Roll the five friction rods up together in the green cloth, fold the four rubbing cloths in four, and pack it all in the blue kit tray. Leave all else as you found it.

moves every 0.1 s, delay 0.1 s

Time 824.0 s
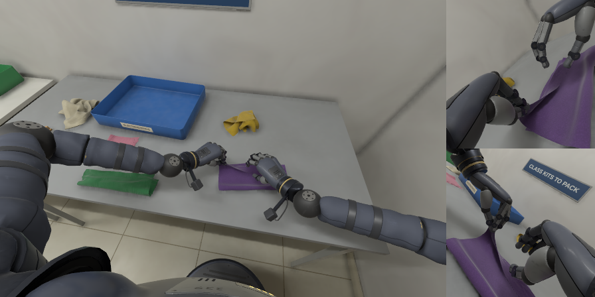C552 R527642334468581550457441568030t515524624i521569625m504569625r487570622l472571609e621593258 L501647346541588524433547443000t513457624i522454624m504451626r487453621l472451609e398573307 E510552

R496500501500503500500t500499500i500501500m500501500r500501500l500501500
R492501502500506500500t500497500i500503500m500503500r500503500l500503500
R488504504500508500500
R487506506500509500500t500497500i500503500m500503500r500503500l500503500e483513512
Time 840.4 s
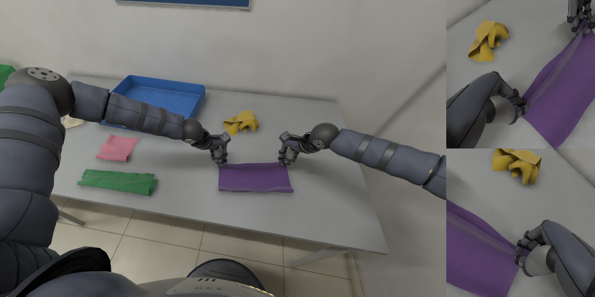C552 R558648345486594470493529595000t516546621i521558625m504555624r488554622l473555609e618573277 L500648345517592465457475413000t513455624i522453625m504450626r487453621l472451609e416554321 E510552

R500514506496500500500 L500514505496499502500e509508503
R500512503496500500500 L500511504497499501500e509506503
R500507502 L500506502498499501500
R500503501
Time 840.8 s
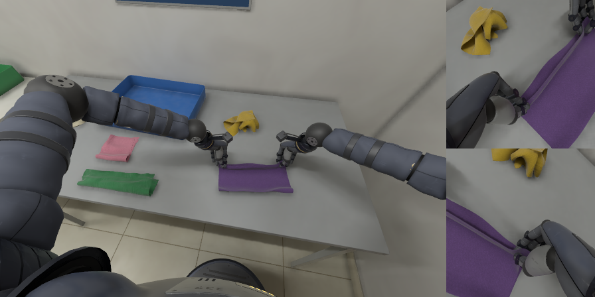C552 R558653346486593465492534594000t516546621i521558625m504555624r488553622l473555609e615575280 L500653346516591461459470414000t513455624i522453625m504450626r487453621l472451609e419557322 E510552

L499501499
hold
hold
R500500501504500500500i500493498 L500501501504500500500t503484494
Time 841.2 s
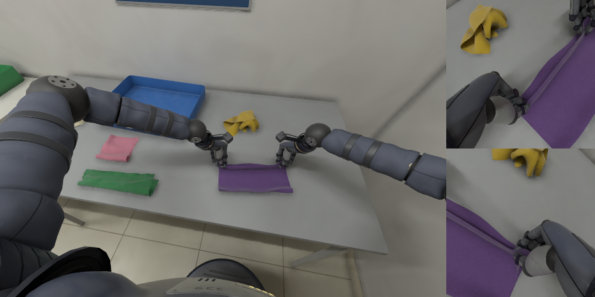C552 R558654346486593466492534594000t516546621i521558625m504555624r488553622l473555609e615575280 L500653346516591461459470414000t513455624i522453625m504450626r487453621l472451609e419557322 E510552

R500500502509500499500t500506498m501499500 L501501502508500500500t503489496i498505498m501504497r500498500l500499500
R500500502511500499500t500502499i500495498m501500500r500502500l500501500 L502501501510500500500t502502499i499495500m500496498r500492501l501494500
R499500502511500499500t499493502i499500500m500504501r500506500l499506500 L502501501511499500500t502504501m500497499r500494500l500495500
R499501502511500499500t499487502i499503500m500506501r500509500l500506500 L501502501511499500500t502513501i500488501m500489499r500487501l500487500
